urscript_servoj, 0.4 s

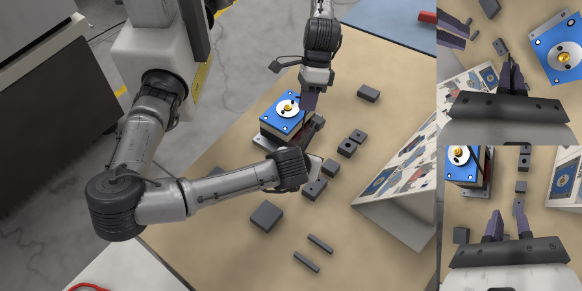R joints -21 114 18 119 143 -48 122, 430 -303 179, 16 63 -76, 97 -25 0, 26. L joints 113 8 -98 96 123 -55 95, 420 -153 209, -11 -49 -87, -25 86 -45, 4. Torso joints 242. Base. Camera 459 -827 967, -25 55 -80, 96 22 -15
servoj([-0.3632, 1.9957, 0.3178, 2.0841, 2.4902, -0.8340, 2.1320]) # right
rq_move(184) # right
servoj([1.9731, 0.1323, -1.7020, 1.6810, 2.1399, -0.9614, 1.6602]) # left
rq_move(244) # left
set_torso([0.242])
set_base([0.000, 0.000, 0.0000])

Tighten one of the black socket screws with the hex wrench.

servoj([-0.3649, 1.9960, 0.3179, 2.0828, 2.4897, -0.8352, 2.1299]) # right
servoj([2.2933, 0.1235, -1.8952, 1.8479, 2.2629, -1.1594, 2.2996]) # left
rq_move(255) # left
set_base([0.000, 0.000, -0.0001])
